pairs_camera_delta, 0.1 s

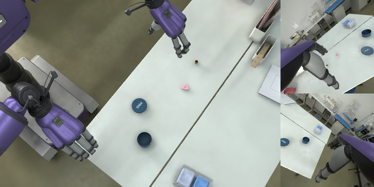R -285 178 1385, 2 36 93, 78 58 -24, 168, tips 26 -18 216, 37 182 218, 7 182 219, -22 184 213, -49 181 180. L 135 -267 1595, 2 35 94, -78 -58 24, 168, tips 26 19 216, 41 -182 218, 11 -183 219, -17 -70 116, -37 -66 108. Camera 1666, -2 -36 -93

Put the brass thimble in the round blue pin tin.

R: position x=+0 y=+0 z=+0 grip=-25 index index_x=-7 index_y=+0 index_z=-1 middle middle_x=+1 middle_y=-77 middle_z=-26 ring ring_x=+1 ring_y=-72 ring_z=-12 little little_x=+3 little_y=-39 little_z=+11 | L: position x=+0 y=+0 z=+0 rotation rx=-0.1 ry=+0.0 rz=+0.0 thumb thumb_x=+0 thumb_y=+0 thumb_z=+0 index index_x=+0 index_y=+0 index_z=+0 middle middle_x=-1 middle_y=+0 middle_z=+0 ring ring_x=+0 ring_y=+0 ring_z=-1 little little_x=+0 little_y=+0 little_z=-2
